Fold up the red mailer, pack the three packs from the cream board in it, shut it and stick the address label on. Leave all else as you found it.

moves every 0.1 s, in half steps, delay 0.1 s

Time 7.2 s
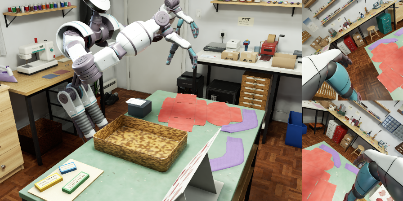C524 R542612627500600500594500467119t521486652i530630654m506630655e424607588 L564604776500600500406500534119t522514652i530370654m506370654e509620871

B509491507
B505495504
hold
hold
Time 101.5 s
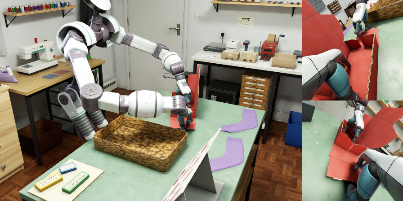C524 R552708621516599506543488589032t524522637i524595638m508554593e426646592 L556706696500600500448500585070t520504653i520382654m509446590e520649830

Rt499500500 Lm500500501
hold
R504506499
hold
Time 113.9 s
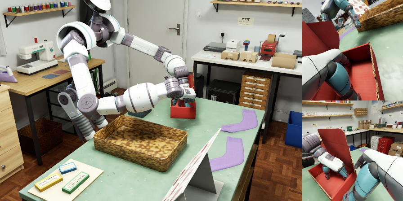C524 R548676645492580559597493523060t521503653i520614654m508554593e419665600 L556706676501600497467503594087t522516651i521370653m509446593e524651814

R494496576499536492500i503498500 Lt498509496
R503496569497532492500 Lt498508497
R504498543500518494500i503499501 Lt498507497
R502502506502502499500i502500501 Lt498506497
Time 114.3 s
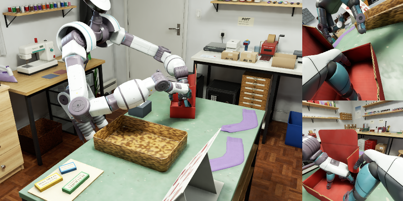C524 R546674659512581557599488497059t521503653i522611654m508554593e409669599 L556706676501600497467503594088t521517651i522372653m509446593e524651814

R493506460503482503500 Li502486494
R480500429501472504500i500501500 L500530506t498505498i502485494
R462488420494480500500i499502500 L501508508
R455482435490494497500i499502500 L496488512t498505498
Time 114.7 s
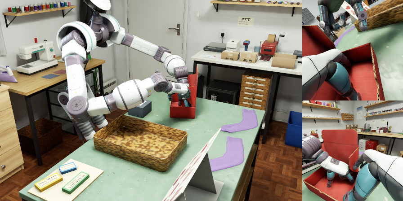C524 R543674653507581558599488505059t521503653i523611655m508554593e407666597 L556706677501600497467503594087t522516651i522371653m509446593e524651814

R469486466492500496500i499501500e462472475 L488468519e495490542
R487496492i499500500 L482458523t499500500i500496498
L489472517t501494502i499508503
Li498512505
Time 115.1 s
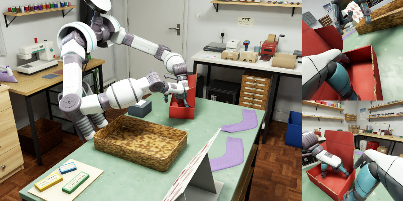C524 R537671645508584554599485508060t521503653i522613655m508554593e400661592 L554700680503600494467507594099t520521649i523357647m509446593e524648820

Lt501496501i498510504
Lt501498501i499506502
hold
hold
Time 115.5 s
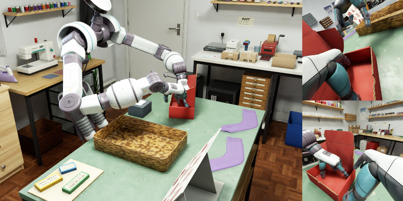C524 R537671645507584554599486508060t521503653i521613655m508554593e400661592 L554700680503600493468508594086t521514651i521370652m509446593e523648821

R496502501 L497502503
R494500502 L494502502
hold
hold
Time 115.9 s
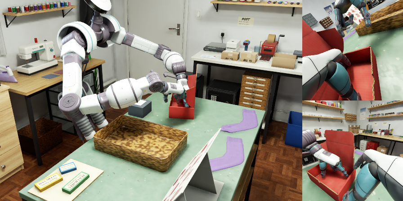C524 R537671645507584554599486508060t521503653i521613655m508554593e399661592 L553699681503600493468508594085t521514652i521371652m509446593e523648821

L498504501
hold
hold
hold
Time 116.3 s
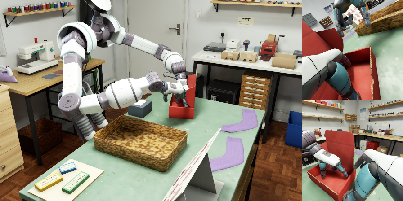C524 R536671645507584554599486508060t521503653i521613655m508554593e399661592 L553700681502600493468508594085t521514652i521371652m509446593e523648822

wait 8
E493499
E471498
L500500500 E438497
E405496
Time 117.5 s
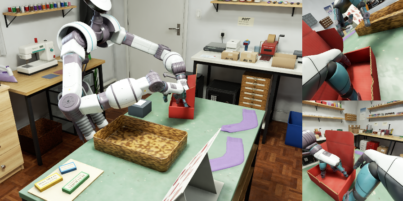C524 R536671645507584554599486508060t521503653i521613655m508554593e399661592 L553700681502600493468508594085t521514652i521371652m509446593e523648822

E383495
E378494
E391495
E421496
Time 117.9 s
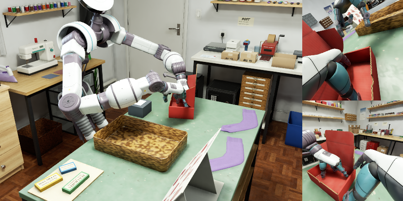C524 R536671645507584554599486508060t521503653i521613655m508554593e399661592 L553700681502600493468508594085t521514652i521371652m509446593e523648822

hold
hold
hold
hold
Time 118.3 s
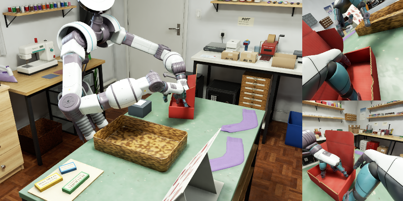C524 R536671645507584554599486508060t521503653i521613655m508554593e399661592 L553700681502600493468508594085t521514652i521371652m509446593e523648822

hold
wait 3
Re497476485
Re493452471
Re493440467
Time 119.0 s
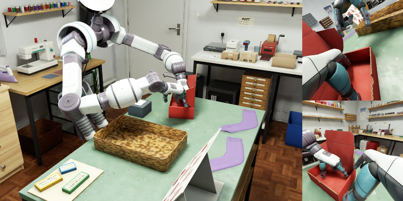C524 R536671645507584554599486508060t521503653i521613655m508554593e399659591 L553700681502600493468508594085t521514652i521371652m509446593e523648821

R498500499e493442471
Re494444474
Re497446476
Re498448478
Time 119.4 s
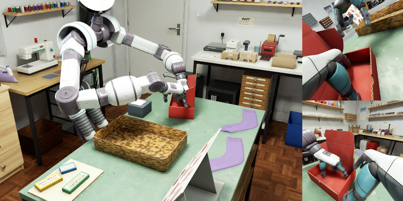C524 R536671645507584554599486508060t521503653i521613655m508554593e398647584 L553700681502600493468508594085t521514652i521371652m509446593e523648821

Re499450481
Re500450484
Re502454485
Re503454486
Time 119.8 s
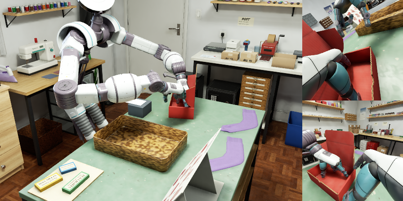C524 R536671645507584554599486509060t521503653i521613655m508554593e397636580 L553700681502600493468508594085t521514652i521371652m509446593e523648821

Re504456489
R499498497e503458490
Re505460491
Re505462491
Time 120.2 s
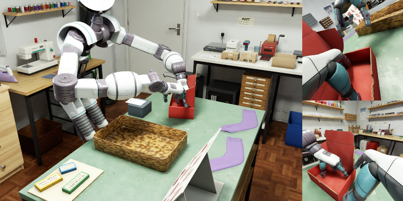C524 R536671645507584554599486509060t521503653i521613655m508554593e398627578 L553699681503600493468508594085t521514652i521371652m509446593e523648821

Re506468494
hold
hold
hold
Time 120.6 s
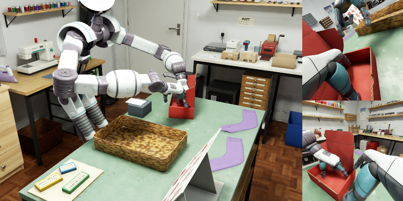C524 R536671645507584554599486509060t521503653i521613655m508554593e399621576 L553700681502600493468508594085t521514652i521371652m509446593e523648821

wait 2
Lm500500501
Li502500501m499499512
Li505499501m498489535
Li507500501m497456555
